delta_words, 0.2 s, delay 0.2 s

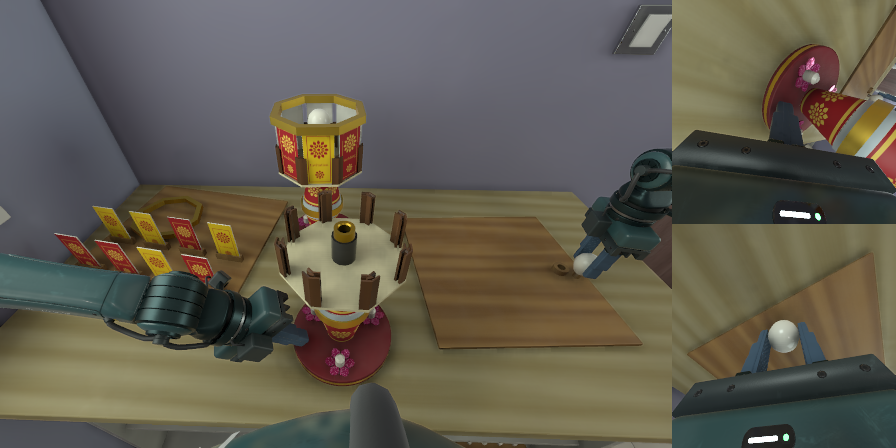R 492 427 369, 0 100 0, -24 0 -97, 39. L -60 447 228, 61 77 20, 73 -64 24, 0. Base. Head 6 41. Camera 482, 0 66 75, 100 0 0

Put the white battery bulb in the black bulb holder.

R left 8 up 48 near 3 ccw 4 close 5 L right 0 B500500500 E500500
